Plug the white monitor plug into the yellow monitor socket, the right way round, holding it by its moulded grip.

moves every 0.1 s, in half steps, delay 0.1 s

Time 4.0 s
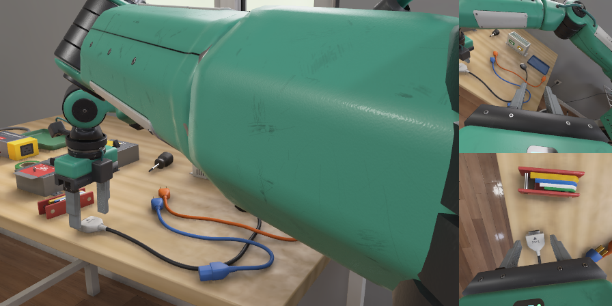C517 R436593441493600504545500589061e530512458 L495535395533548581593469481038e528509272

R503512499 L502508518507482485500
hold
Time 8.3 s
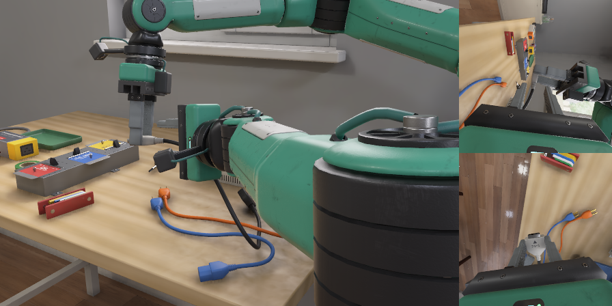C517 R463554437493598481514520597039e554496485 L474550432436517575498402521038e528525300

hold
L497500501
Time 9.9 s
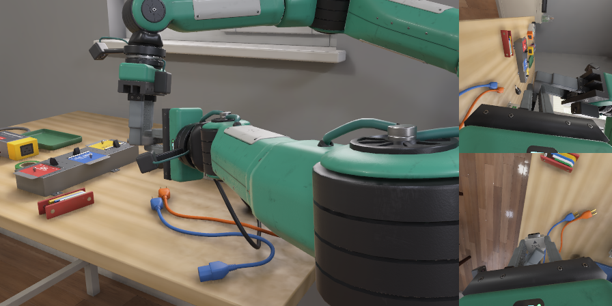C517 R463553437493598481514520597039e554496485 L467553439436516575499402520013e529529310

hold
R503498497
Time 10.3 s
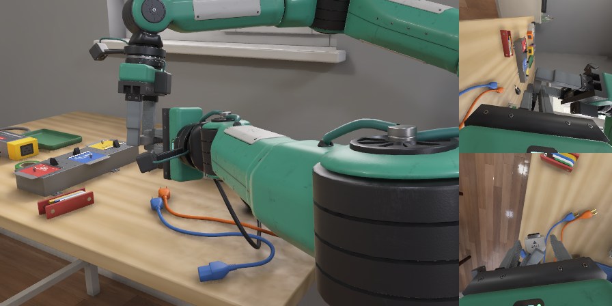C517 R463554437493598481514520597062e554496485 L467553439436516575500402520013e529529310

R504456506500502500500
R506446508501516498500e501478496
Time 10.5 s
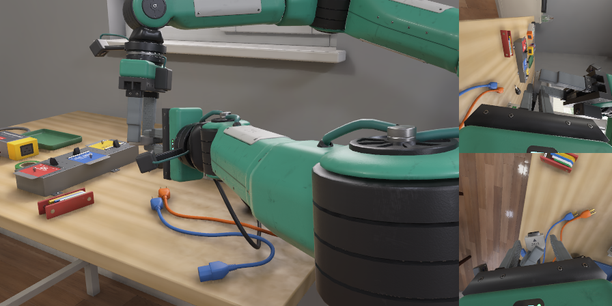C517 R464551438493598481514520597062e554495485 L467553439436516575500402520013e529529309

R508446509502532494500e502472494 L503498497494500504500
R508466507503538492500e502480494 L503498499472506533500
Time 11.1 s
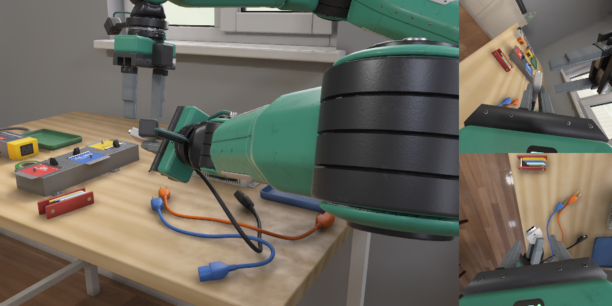C517 R465542440493599486549516586062e556490484 L467553439436516575543427553013e530517313

R506498500502540494500 L503498497432518578500e508470520
R507498498503538492500 L501498496431518580500e504490514
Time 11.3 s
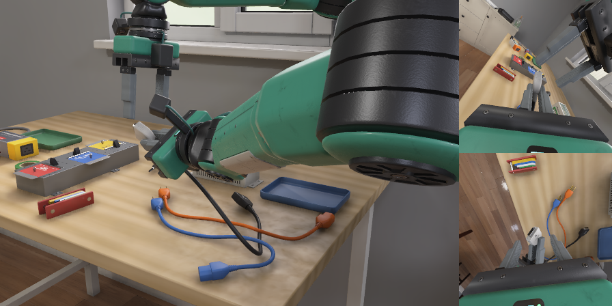C517 R465543441493599487559515580062e556489484 L467553439436516575559448562013e531510316

R506498500504538493500 L501498498433518581500e503502505
R506498500504538495500 L503496499433518579500e500506506
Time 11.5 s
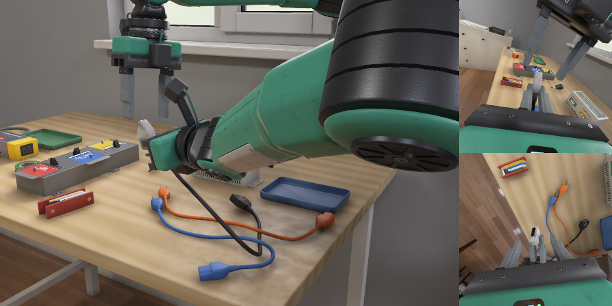C517 R466543441494599489572512568062e556488484 L467553439436517575576495565013e532508317

R508498501502540494500 L504498499433518579500e502502507
R508498501502540494500 L504496499433518579500e502502507
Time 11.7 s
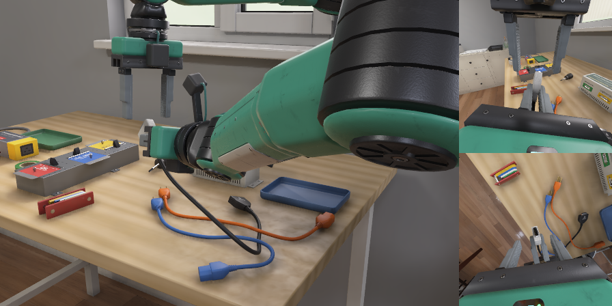C517 R466543441495599491582509557062e556487483 L466553439436517575576533557013e532507317

R506498500503538492500 L503496499433518581500e502502507
R507498498503538492500 L501498496433518581500e501504504
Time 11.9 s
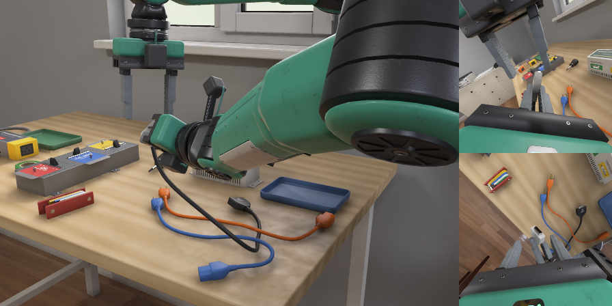C517 R467543441496600493590507544062e556486483 L467553439436517575564566540013e532507317

R507498498504538495500 L501498496433518581500e501504504
R508498501504538495500 L503498497433518581500e503498511
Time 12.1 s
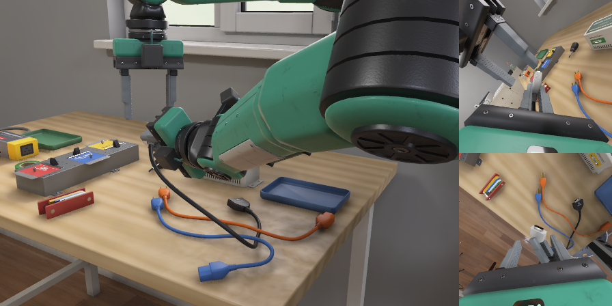C517 R467543441498600494595504531062e555485482 L466553439436517575543589517013e532506317

R508498501502538494500e489512496 L503496499437516574500e511478523
R506498500503540492500e487516496 L503496499459510547500
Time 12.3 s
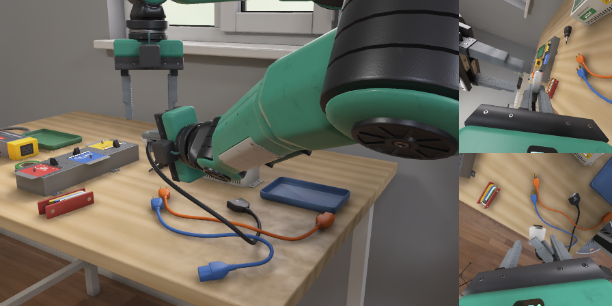C517 R468543441499600496599502517062e555484481 L467553439436517575516598492013e532506318

R504498501502536494500
R503496499501522496500
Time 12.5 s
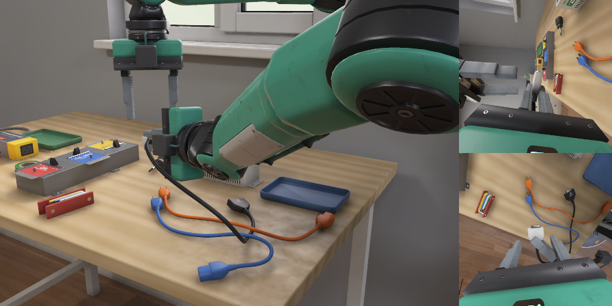C517 R468543442501600496600499502062e554486481 L467553439436517575502598479013e533502320

hold
hold
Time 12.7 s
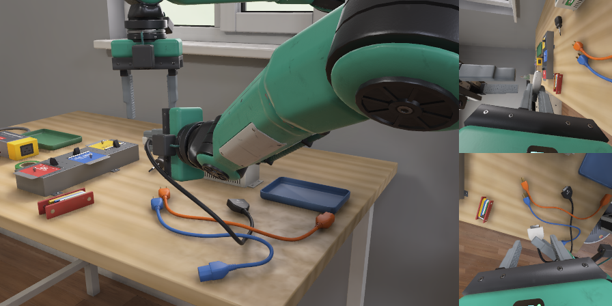C517 R468543442502600497600498496062e554486481 L467553439436517575502598479013e534502320

hold
R505512497502500501500 L503498499499500502500
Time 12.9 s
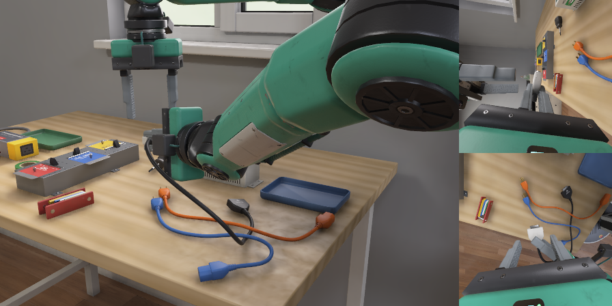C517 R468543442502600497600498496062e554486481 L467553439436517575502598479013e534502320

R506528496502502501500
R506542496
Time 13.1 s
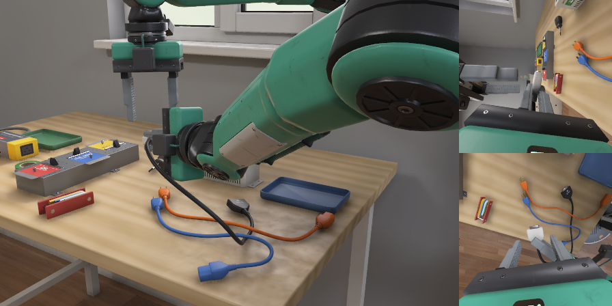C517 R469545442502600497600498496062e554486481 L467553439436517575501598479013e534502320

R503548497501502498500 L501496496
R505540497e489512494
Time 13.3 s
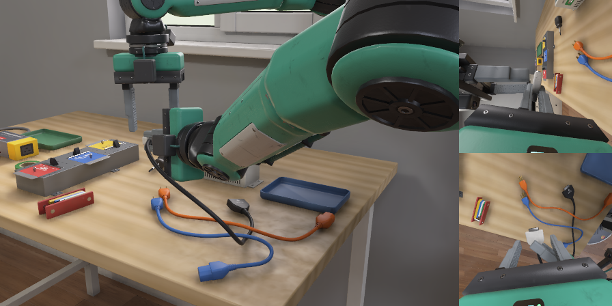C517 R469550441502600498600498495062e553488481 L467553439435517575501598479013e534502320

R503526497
R503510497
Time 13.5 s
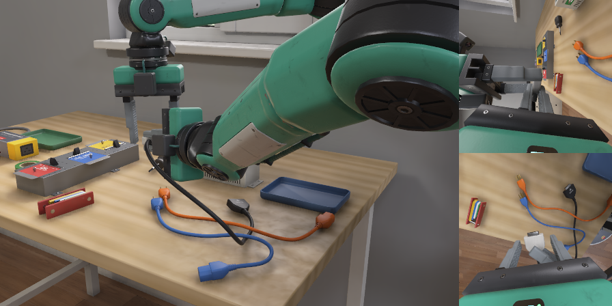C517 R469554441503600498600497495062e553489481 L466553439436517575501598479013e534502320

hold
R503498499
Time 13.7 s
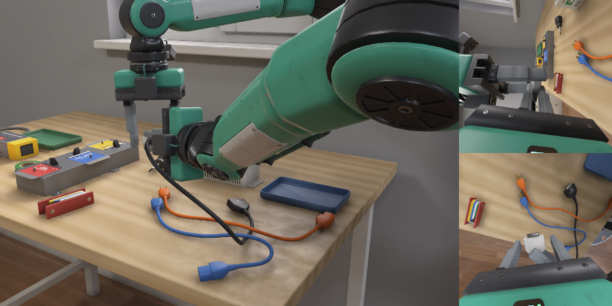C517 R469556441503600498600497495062e552490481 L467553439435517575501598479013e534502320

R503498499500500500460
R503498499500500500460
R503496499500500500460
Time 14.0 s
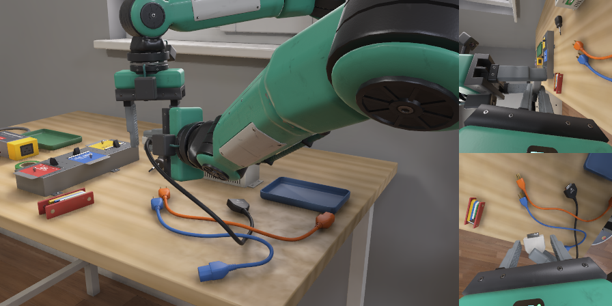C517 R469556441503600498600497495054e552490481 L466553439435517575501598479013e534502320

R503496497500500500461
L501498498500500500517
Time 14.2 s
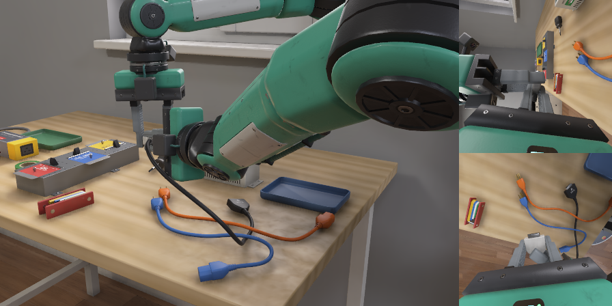C517 R469556441503600498600497495039e552490481 L467553439436517575501598479013e534502320

L501498498
hold
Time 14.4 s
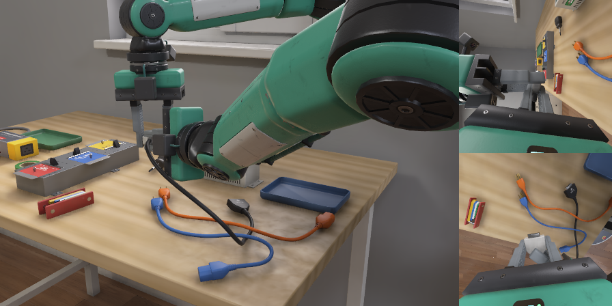C517 R469556441503600498600497494039e552490481 L467553439436517575501598479021e534502320

hold
L506496496
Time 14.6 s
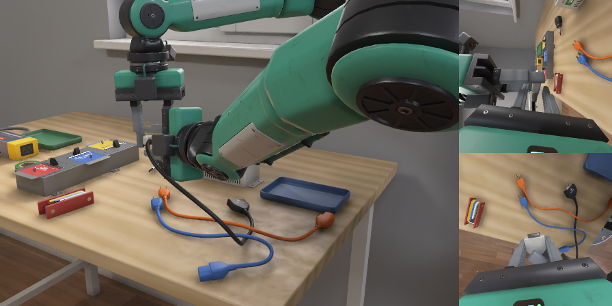C517 R469556441503600498600497495039e552490481 L466553439436517575502598479030e534502320

L520492479
R504498499500502500500 L534486461
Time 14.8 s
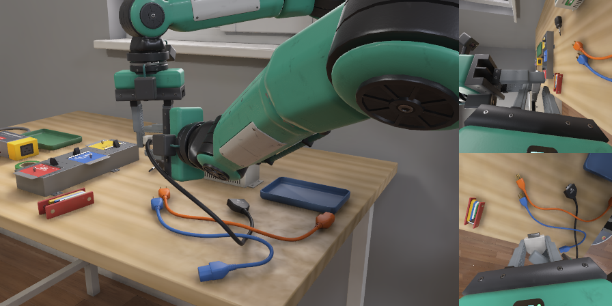C517 R469556441503600498600497495039e552490481 L467553438436517575502598479030e534502320

R515510513504508501500 L548476446
R525524532506516500500e515524524 L555464436
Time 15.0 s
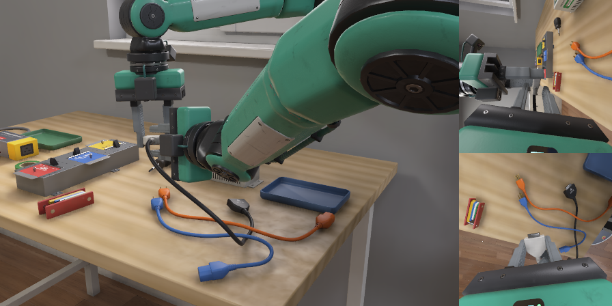C517 R469556442503600498600497494039e552490481 L471552433436517575502598479030e533498316

R537536553506520500500e525538538 L556450434
R544546563507520498500e535536541 L551444441
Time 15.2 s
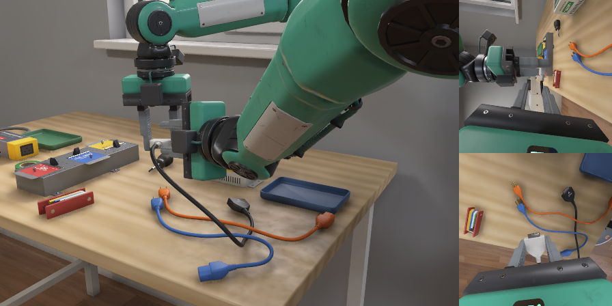C517 R472559446503600501599497487039e554491484 L477547426436517575502598479030e533492310

R547550566507518498500 L540452456
R545548566509518499500e538540538 L527464469
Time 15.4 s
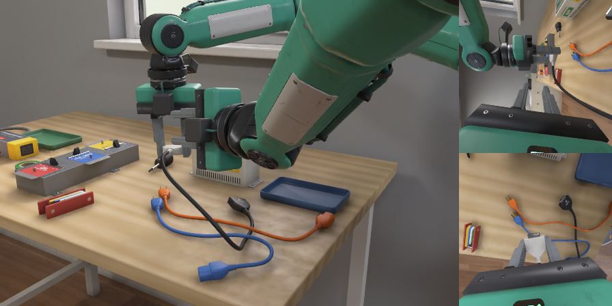C517 R477565454504600503598497480039e559495489 L482542421436517575502598479030e534484304

R544548570509520499500 L514480484
R544548572509520499500
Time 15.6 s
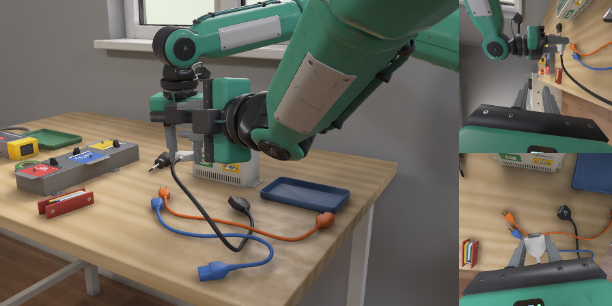C517 R482570461505600506596497473039e563499493 L484539418436517575502598479030e535480301

R541546573508518501500
R541544573508518501500
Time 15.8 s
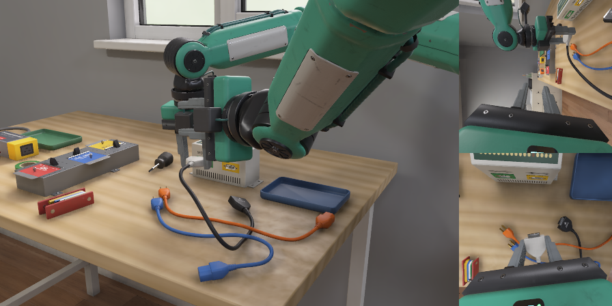C517 R486576469506599508594497466039e568503497 L484539418436517575502598479030e536479300

R538542568509518499500
R538538561509520499500e528530518
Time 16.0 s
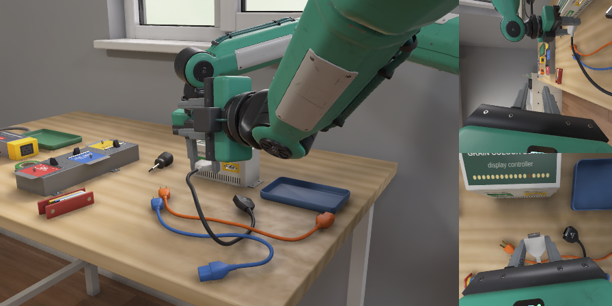C517 R490581477506599510591498459039e572505500 L484538418436517575502598479030e536479300

R530530548509520499500 L501498496
R524520535506518500500
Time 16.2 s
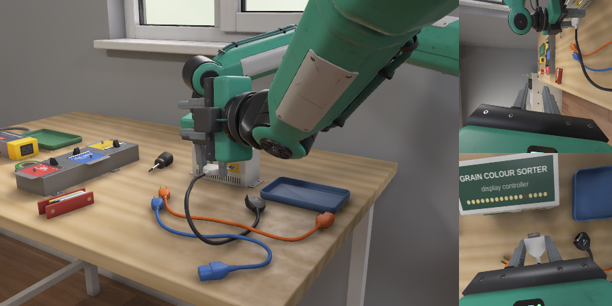C517 R494585483508599513588499453039e576508502 L484539418436517575502598479030e536479300

R513508517504510499500
R507502504502504501500
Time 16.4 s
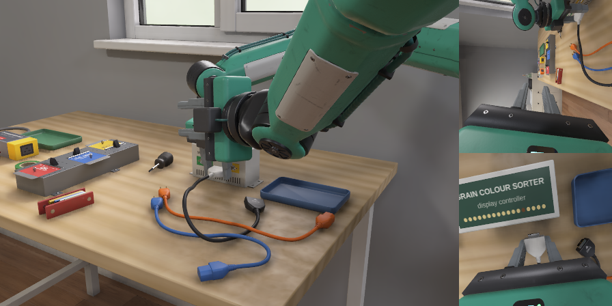C517 R495587487509599514585500448039e578510503 L484538418436517575502598479030e536479300

hold
hold
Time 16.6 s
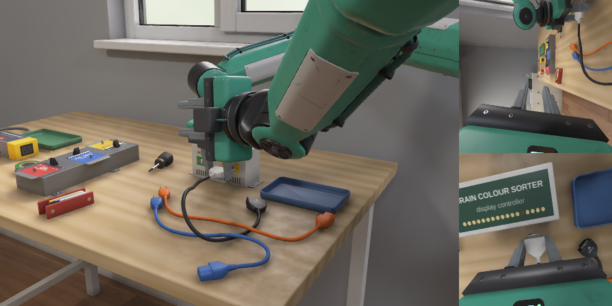C517 R496588487509598515585500447039e579510504 L484538418436517575502598479030e536479300

hold
hold
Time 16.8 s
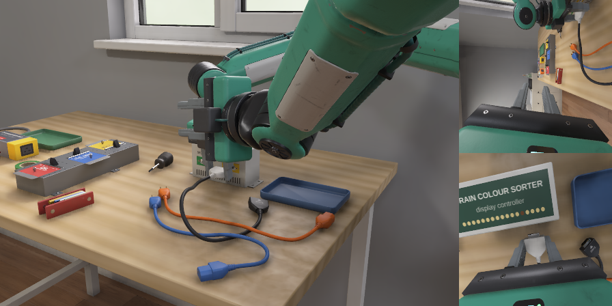C517 R496588487509598515585500447039e579510504 L484539418436517575502598479030e536479300

hold
hold
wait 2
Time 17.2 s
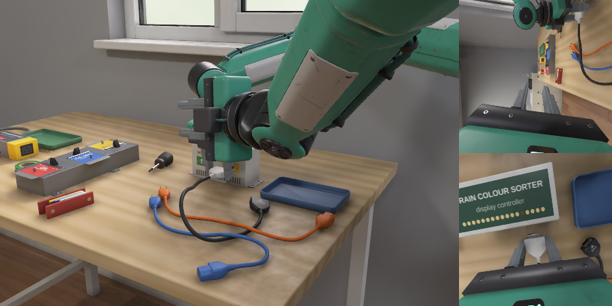C517 R496588487509598515585500447039e579510504 L484539418436517575502598479030e536479300

hold
R511492506
R516490514503500499500
R516492514
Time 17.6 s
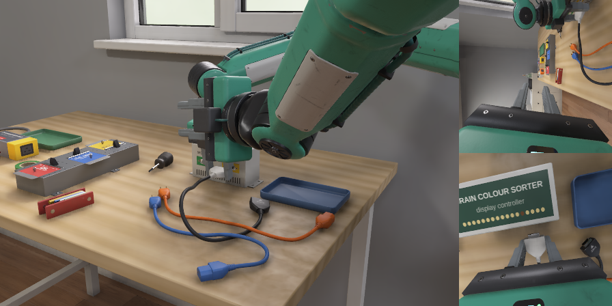C517 R496587488509598515585500447039e579511504 L484539418436517575502598479030e536479300

R513496511
R509500510
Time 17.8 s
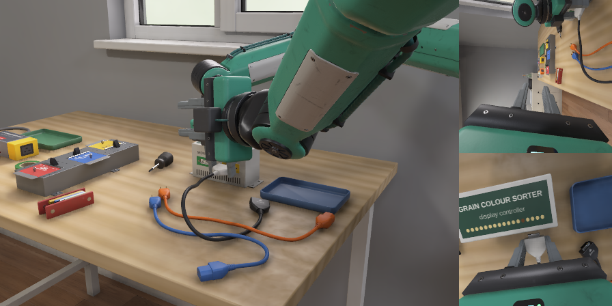C517 R498587489510598515585500447039e581511505 L484538418436517575502598479030e536479300

R506502506
R507502504
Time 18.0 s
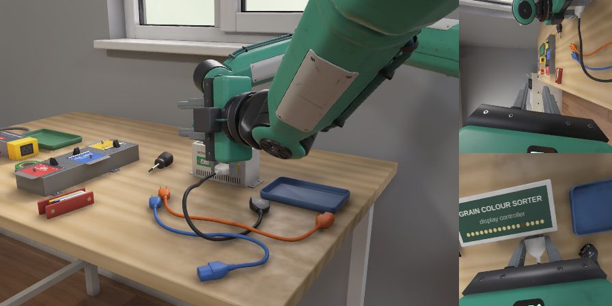C517 R499587490510598516585500447039e582511505 L484539418436517575502598479030e536479300

R509502505
R509498510
